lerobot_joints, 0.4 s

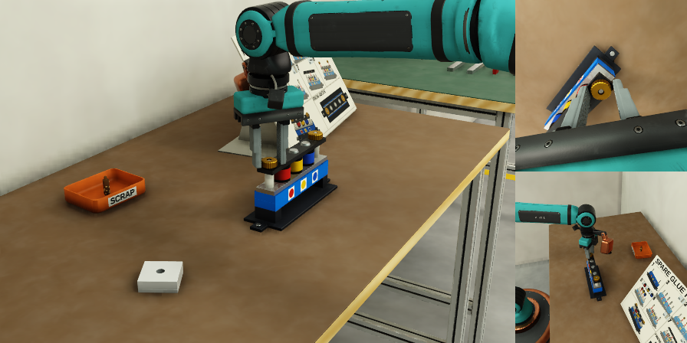R joints 23 -7 104 0 82 28, 545 -206 122, 0 0 -100, 78 62 0, 35. Camera 205 878 573, 29 -87 -39, -95 -31 -1
{"j1.pos": 23.0, "j2.pos": -6.7, "j3.pos": 104.4, "j4.pos": -0.1, "j5.pos": 82.4, "j6.pos": 28.4, "grip.pos": 32}

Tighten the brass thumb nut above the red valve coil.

{"j1.pos": 23.1, "j2.pos": -6.7, "j3.pos": 104.4, "j4.pos": 0.2, "j5.pos": 82.2, "j6.pos": -30.7, "grip.pos": 32}
